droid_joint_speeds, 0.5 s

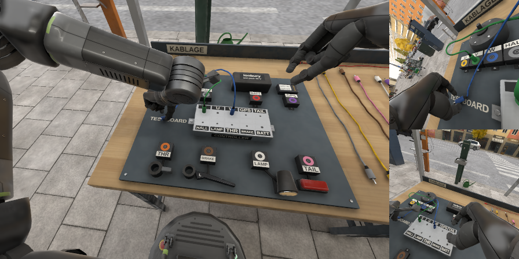R joints 122 61 -75 124 93 -77 76, 430 -149 236, 0 42 -91, 100 1 0, 10, tips 15 29 124, 15 65 125, 6 43 74, -10 40 66, -22 39 60. L joints 125 24 -116 116 80 -100 126, 458 156 44, -8 18 -98, -73 -68 -6, 10, tips 15 -29 124, 15 -64 125, 6 -43 74, -10 -40 66, -22 -39 60. Torso joints 186. Base. Camera 150 9 417, 56 9 -82, 12 -99 -2

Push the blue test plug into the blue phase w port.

[-0.01, 0.00, -0.01, 0.00, -0.01, 0.01, 0.00, 0.89, 0.000, 0.000, 0.000, 0.000, 0.000, 0.000, 0.000, 0.000, 0.000, 0.000, 0.000, 0.000, 0.000, 0.000, 0.000, -0.07, -0.03, -0.04, -0.03, -0.05, 0.02, 0.01, 0.90, 0.000, 0.000, 0.000, 0.000, 0.000, 0.000, 0.000, 0.000, 0.000, 0.000, 0.000, 0.000, 0.000, 0.000, 0.000, 0.004, 0.000, 0.000, 0.000]
